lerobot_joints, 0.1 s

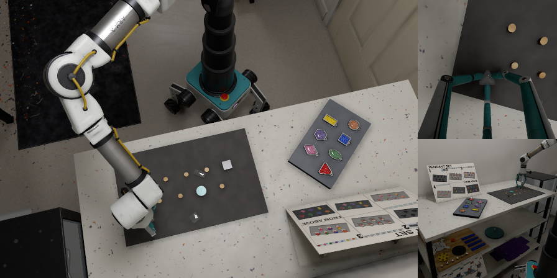R joints -3 92 -36 85 97 -51 -52, 313 -727 19, 0 1 -100, 72 70 0, 23, tips 0 -18 199, 15 9 199, -16 9 199. Torso joints 449. Base. Camera 544 -661 1242, -21 22 -95, 74 67 -1
{"j1.pos": -2.7, "j2.pos": 92.3, "j3.pos": -36.0, "j4.pos": 85.3, "j5.pos": 96.5, "j6.pos": -51.4, "j7.pos": -51.8, "grip.pos": 13, "thumb_x.pos": 0.0, "thumb_y.pos": -17.7, "thumb_z.pos": 198.6, "index_x.pos": 15.3, "index_y.pos": 9.1, "index_z.pos": 198.8, "middle_x.pos": -16.1, "middle_y.pos": 9.0, "middle_z.pos": 198.9, "t1.pos": 448.9, "forward.pos": 0.0, "left.pos": 0.0, "turn_left.pos": 0.0}

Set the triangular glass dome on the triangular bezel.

{"j1.pos": -2.7, "j2.pos": 94.4, "j3.pos": -36.3, "j4.pos": 87.0, "j5.pos": 97.9, "j6.pos": -51.1, "j7.pos": -51.3, "grip.pos": 5, "thumb_x.pos": 0.0, "thumb_y.pos": -7.8, "thumb_z.pos": 195.7, "index_x.pos": 2.6, "index_y.pos": 1.7, "index_z.pos": 194.0, "middle_x.pos": -3.1, "middle_y.pos": 1.6, "middle_z.pos": 194.7, "t1.pos": 448.9, "forward.pos": 0.0, "left.pos": 0.2, "turn_left.pos": 0.0}
